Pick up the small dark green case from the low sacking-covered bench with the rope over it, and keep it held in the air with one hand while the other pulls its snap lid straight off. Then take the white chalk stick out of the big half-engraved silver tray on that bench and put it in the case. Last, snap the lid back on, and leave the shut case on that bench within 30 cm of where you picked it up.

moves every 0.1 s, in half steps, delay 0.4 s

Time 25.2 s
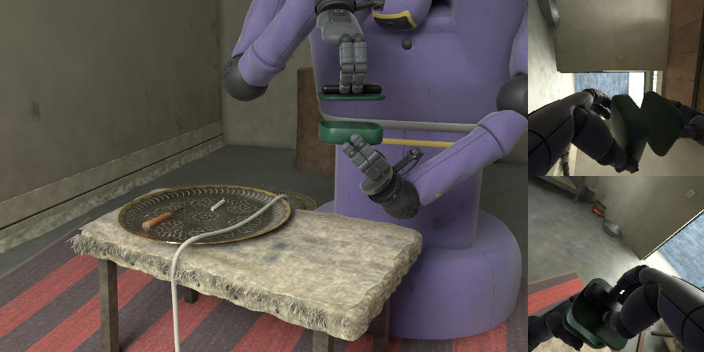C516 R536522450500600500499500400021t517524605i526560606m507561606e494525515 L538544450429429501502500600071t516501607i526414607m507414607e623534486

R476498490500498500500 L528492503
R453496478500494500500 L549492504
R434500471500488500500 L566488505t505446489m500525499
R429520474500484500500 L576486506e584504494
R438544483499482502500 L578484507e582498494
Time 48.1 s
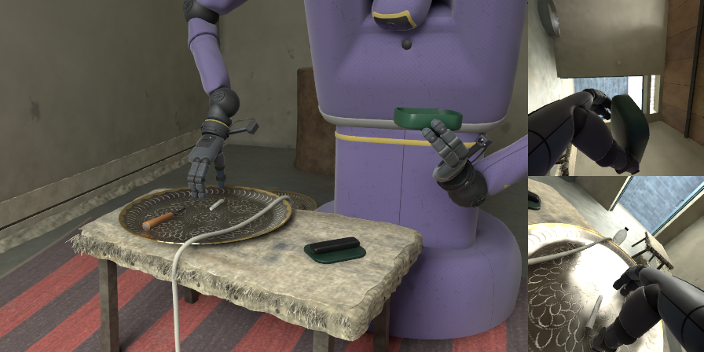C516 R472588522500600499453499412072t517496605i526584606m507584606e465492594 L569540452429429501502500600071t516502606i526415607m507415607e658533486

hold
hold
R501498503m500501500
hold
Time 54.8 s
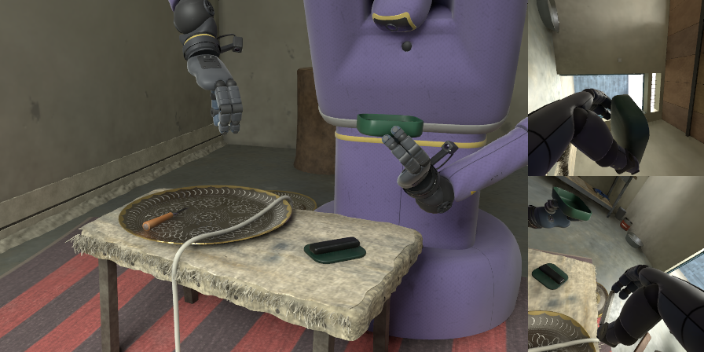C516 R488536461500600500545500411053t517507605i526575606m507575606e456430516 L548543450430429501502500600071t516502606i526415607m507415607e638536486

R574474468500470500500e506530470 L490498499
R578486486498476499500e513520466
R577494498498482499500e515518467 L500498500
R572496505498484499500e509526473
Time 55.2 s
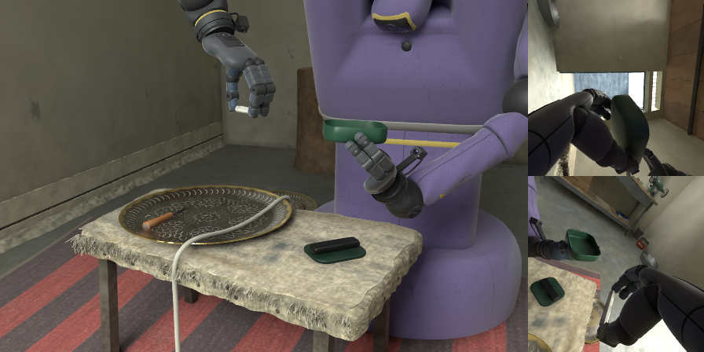C516 R501527448500600500567500426053t517507605i526575606m507575606e458431510 L538544450430429501502500600071t516502606i526415607m507415607e624534485

R577500509500484500500e499546477
R583500511500482500500e497562476
R581498510498482499500e497572478
R577500511498484499500e496584482
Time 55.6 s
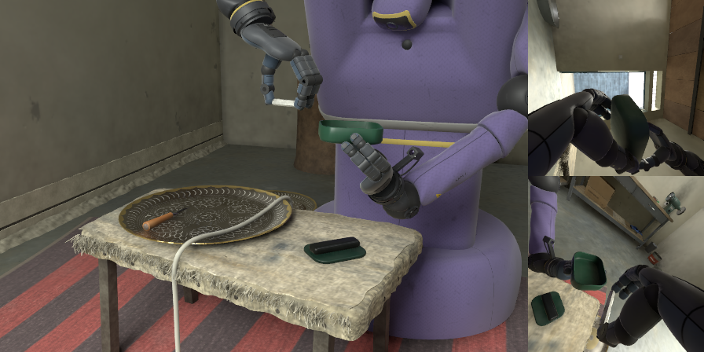C516 R518527447500600500577500436053t517507605i526575606m507575606e461434504 L538544450429429501502500600071t516502606i526415607m507415607e623534485

R552506507500490500500e499574485
R527512503500494500500e501550492
R510510501e501528496
Re501514498
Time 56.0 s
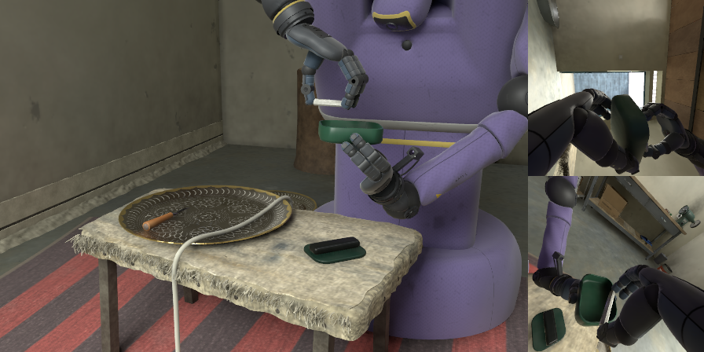C516 R533527449500600500584500446053t517507605i526575606m507575606e461448499 L538544450429429501502500600071t516502606i526415607m507415607e624534485

hold
hold
hold
R508510503496500505500e504524495
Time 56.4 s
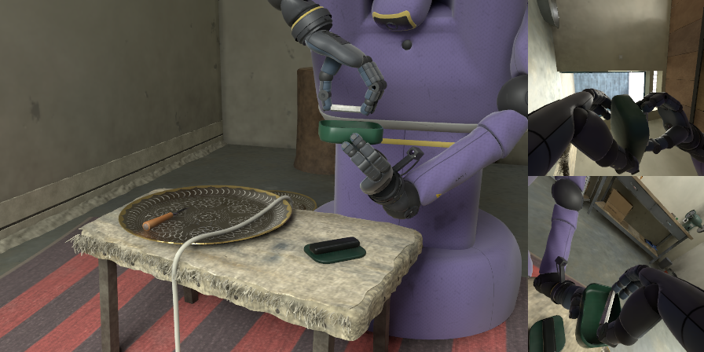C516 R536530449500600500585500448053t517507605i526575606m507575606e461455498 L538544450429429501502500600071t516502606i526415607m507415607e624534485

R510520501495500509500e504546495
R508524501497500509500e503552497
R504522499496500507500e502546501
R502520501e502532501
R499516502
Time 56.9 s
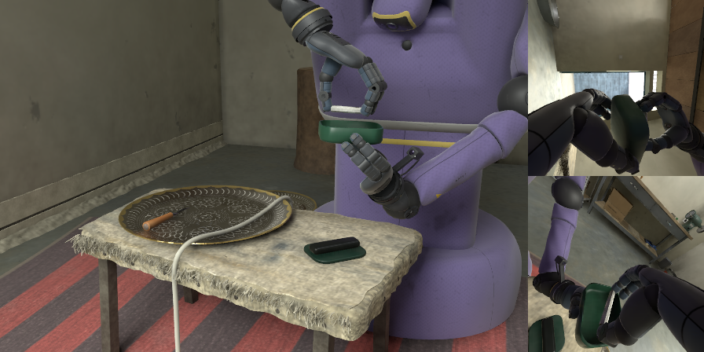C516 R537532449497600498585502448053t517507605i526575606m507575606e461460498 L538544450429429501502500600071t516502606i526415607m507415607e624534485

R499508502
R499502502t501503500i500498500m500499500
Rt500501500i500499500
Rt500499500i500501500m500501500
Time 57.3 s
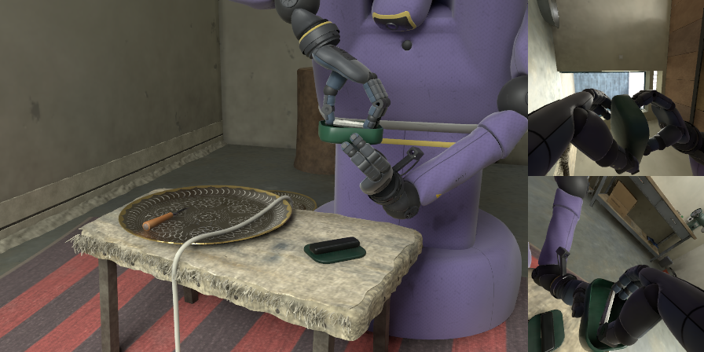C516 R537537449494600497585503448053t517507605i526575606m507575606e461467498 L538544450429429501502500600071t516502606i526415607m507415607e624534485

Rt500498500i500502500
hold
hold
hold
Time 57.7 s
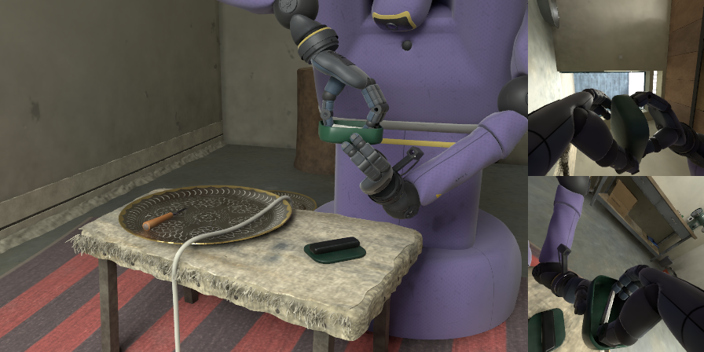C516 R537538449494600497585503448054t517506605i526575606m507575606e461467498 L538544450429429501502500600071t516502606i526415607m507415607e624534485

Ri500499500
Rt500498500i500501500m500501500 Lt505447491i500543491m499525499
R502494501
R504488501
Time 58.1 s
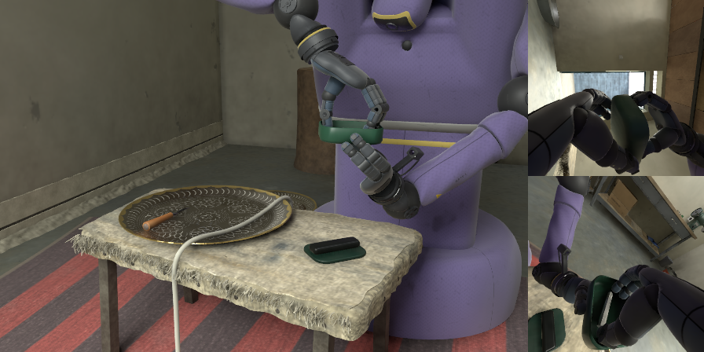C516 R537538449494600497585503448056t517505605i526576606m507576606e461467498 L538544450429429501502500600071t516502606i526415607m507415607e624534485

R504476501
R497462508500502500500
R485450518500506500500e487452515
R466458537500512500500e474444533
R446478560501520498500e458462562
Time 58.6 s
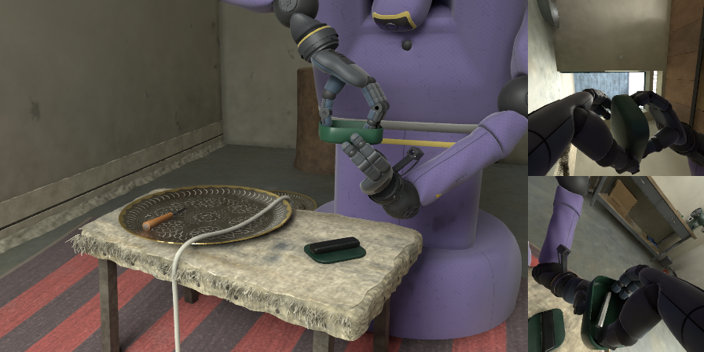C516 R537536449494600497585503448058t516503605i526577606m507577606e461465498 L538544450429429501502500600071t517502606i526415607m507415607e624534485

R432498576501524496500e449478584
R431510580501524498500e454482588
R434520577501522498500t500501500i500499500m500499500e461494590
R435530575503522499500e466508594
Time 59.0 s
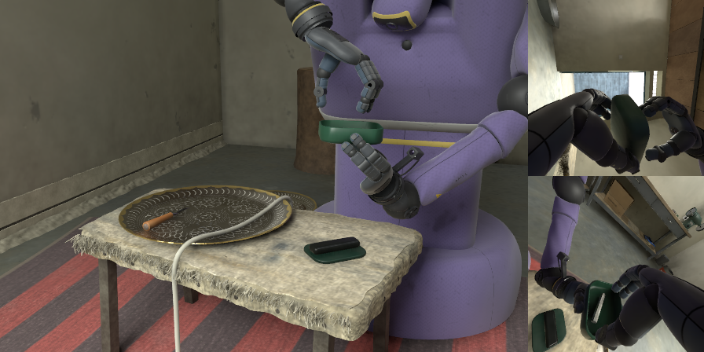C516 R530528456494600497580503440058t516503605i526577606m507577606e454456507 L538544450429429501502500600071t517502606i526415607m507415607e623534485

R435540573503522499500t500502500e474524597
R436546571501520498500e482524597
R437546570501520498500t500502500i500499500m500499500e489522602
R438546572500520500500e497520602
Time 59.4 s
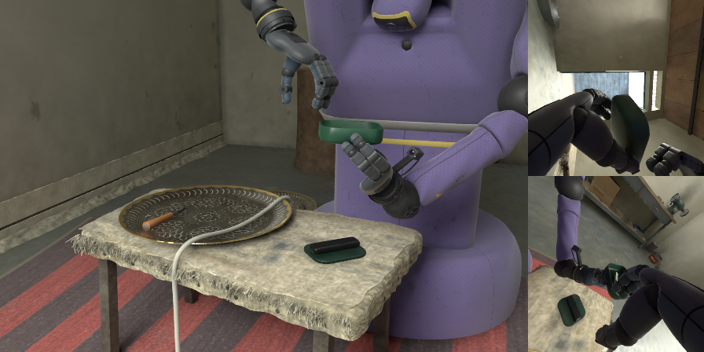C516 R516532471496600498570501429058t516503605i526577606m507577606e445455528 L538544450429429501502500600071t517502606i526415607m507415607e623534485

R439548570500520500500t500504500i500497500m500499500
R437546568501520498500t500501500i500498500m500498500
R434548571501520498500t500504500i500497500
R437546570500518500500t500501500i500499500
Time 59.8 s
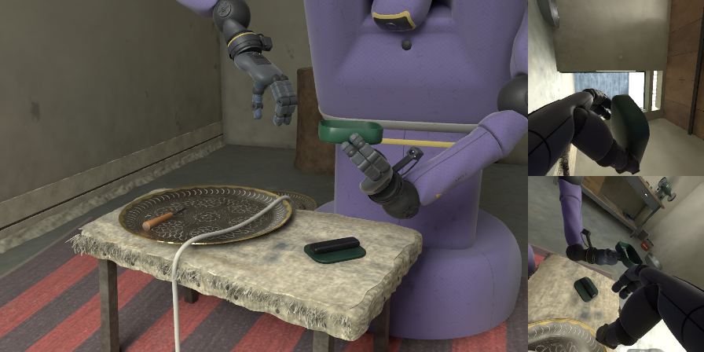C516 R502542487498600499558501418055t517505605i526576606m507576606e442460553 L538544450429429501502500600071t517502606i526415607m507415607e623534485

R439546568500518500500t500503500i500498500m500499500e542528596
R442542565501518498500t500500501i500499500m500499500e539520574
R453532552501514498500e525506544
R467520535500508500500t500499500i500499500m500499500e511498518
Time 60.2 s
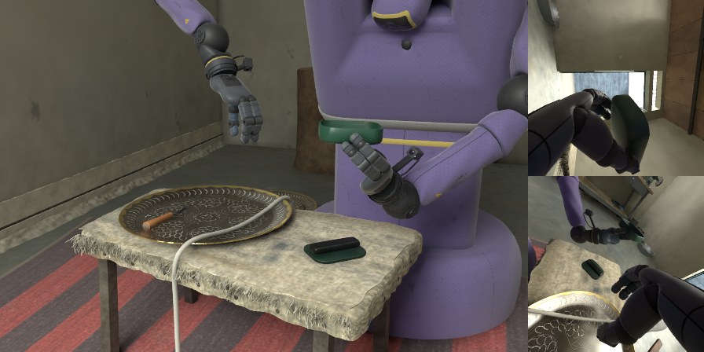C516 R488553503499600499545500411050t517508605i526574606m507574606e448466578 L538544450429429501502500600071t517502606i526415607m507415607e623534485

R482508517499504502500e503498505
R494500506
hold
R501496503
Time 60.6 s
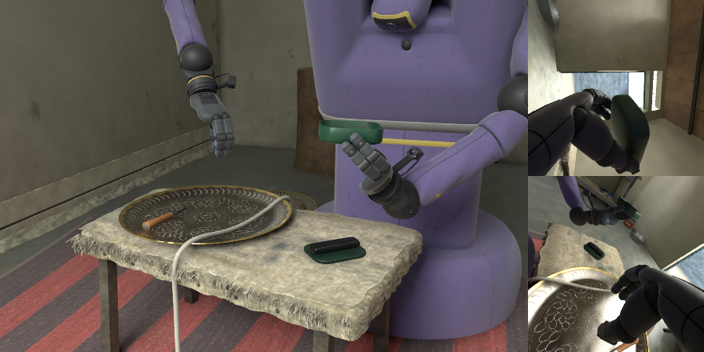C516 R476563516500600500534499406049t517508606i526573606m507573606e455468590 L538544450429429501502500600071t517502606i526415607m507415607e623534485

hold
hold
R509498492 L514496503
R519502481 L528494503
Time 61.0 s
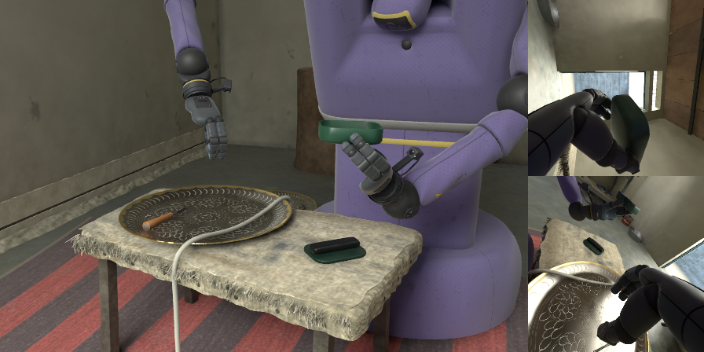C516 R475563517500600499533499406049t517508606i526572606m507572606e455468591 L538544450429429501502500600071t517502606i526415607m507415607e623534485

R528504472e496534482 L539492504
R532504468e496538480 L545490504
R535504465500498500500e502548482 L549490504
R540506463e516566491 L549490504t503447491
